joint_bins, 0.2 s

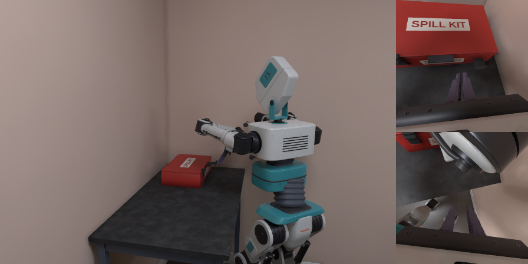R joints 97 22 -79 127 -88 98 75, 328 -40 172, 21 3 -98, 50 -86 8, 29. L joints 98 15 -105 99 -112 91 140, 525 89 96, 44 29 -85, 77 -61 19, 7. Torso joints 320. Base. Camera -1100 1051 669, 88 -43 -19, -44 -90 0

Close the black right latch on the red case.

128 127 128 128 128 128 128 59 119 108 124 96 115 116 124 17 128 128 128 128
